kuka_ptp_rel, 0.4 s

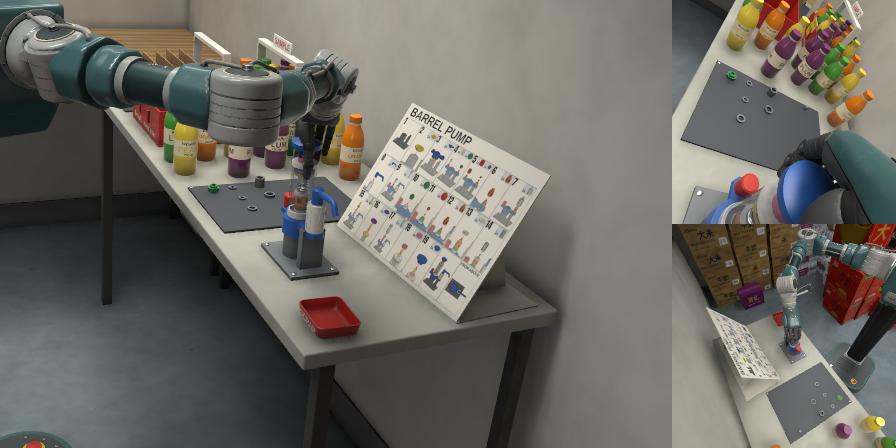R joints 108 79 -111 107 111 -54 -33, 483 -278 194, -1 0 -100, 59 81 -1, 61, tips 15 9 124, 21 84 126, 4 85 125, -13 84 122, -28 87 109. Torso joints 677. Base. Camera -603 -1378 763, 67 62 -40, 71 -70 11

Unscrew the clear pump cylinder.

PTP_REL {A1 0.27, A2 1.84, A3 0.33, A4 12.00, A5 -34.19, A6 -0.94, A7 56.91}
